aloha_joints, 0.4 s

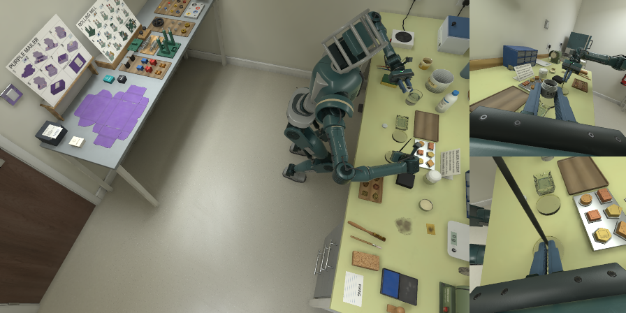R joints 75 75 -77 103 -53 70 111, 426 -252 871, 1 70 -71, 100 -1 1, 5. L joints 86 75 -99 135 -137 -6 -143, 401 85 975, 43 -90 -6, -90 -43 0, 24. Torso joints 267. Base. Camera -57 -1132 2184, -22 42 -88, 94 32 -8
[1.502, 1.303, -1.721, 2.354, -2.391, -0.103, -2.494, 0.22, 1.315, 1.301, -1.341, 1.800, -0.928, 1.220, 1.931, 0.04, 0.267, 0.000, 0.000, 0.000]

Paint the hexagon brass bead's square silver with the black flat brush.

[1.503, 1.303, -1.722, 2.353, -2.391, -0.103, -2.494, 0.00, 1.305, 1.317, -1.334, 1.821, -0.927, 1.217, 1.934, 0.00, 0.267, 0.000, 0.000, 0.000]
